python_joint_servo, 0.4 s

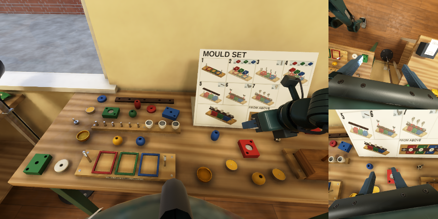R joints 103 75 -111 134 -121 60 55, 430 -255 143, 54 12 -83, 23 -97 1, 45. L joints 116 10 72 106 62 95 59, 180 565 310, 0 0 -100, 0 100 0, 110. Torso joints 421. Base. Camera 111 4 502, 71 4 -70, 5 -100 0
right.servo_j([1.796, 1.305, -1.935, 2.343, -2.111, 1.053, 0.955])
right.gripper.move(0.045)
left.servo_j([2.018, 0.172, 1.252, 1.852, 1.084, 1.656, 1.025])
left.gripper.move(0.110)
torso.move(0.421)
base.move(0.000, 0.000, 0.000)

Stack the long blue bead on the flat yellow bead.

right.servo_j([1.666, 0.992, -1.969, 2.191, -2.277, 0.961, 1.128])
left.servo_j([2.021, 0.171, 1.248, 1.850, 1.080, 1.659, 1.025])
torso.move(0.420)
